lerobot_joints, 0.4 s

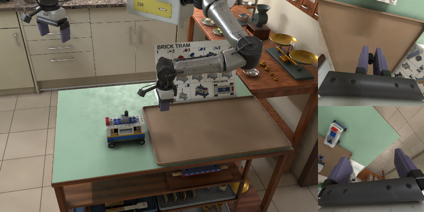R joints 99 28 -88 82 97 -97 54, 593 -139 437, 0 0 -100, 0 -100 0, 94. L joints 61 54 -83 111 69 -81 8, 452 266 161, 0 0 -100, -76 -65 0, 14. Torso joints 470. Base. Camera 1385 711 958, -71 -36 -61, -47 88 4
{"right_j1.pos": 99.2, "right_j2.pos": 28.1, "right_j3.pos": -88.0, "right_j4.pos": 81.9, "right_j5.pos": 97.2, "right_j6.pos": -97.4, "right_j7.pos": 54.4, "right_grip.pos": 100, "left_j1.pos": 61.5, "left_j2.pos": 54.2, "left_j3.pos": -82.7, "left_j4.pos": 111.2, "left_j5.pos": 68.8, "left_j6.pos": -81.4, "left_j7.pos": 7.9, "left_grip.pos": 15, "t1.pos": 469.9, "forward.pos": 0.0, "left.pos": 0.0, "turn_left.pos": 0.0}

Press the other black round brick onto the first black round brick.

{"right_j1.pos": 99.2, "right_j2.pos": 28.2, "right_j3.pos": -88.0, "right_j4.pos": 82.0, "right_j5.pos": 97.2, "right_j6.pos": -97.4, "right_j7.pos": 54.4, "right_grip.pos": 100, "left_j1.pos": 65.6, "left_j2.pos": 40.0, "left_j3.pos": -81.0, "left_j4.pos": 100.1, "left_j5.pos": 70.5, "left_j6.pos": -86.5, "left_j7.pos": 9.5, "left_grip.pos": 0, "t1.pos": 469.9, "forward.pos": 0.0, "left.pos": 0.0, "turn_left.pos": 0.0}
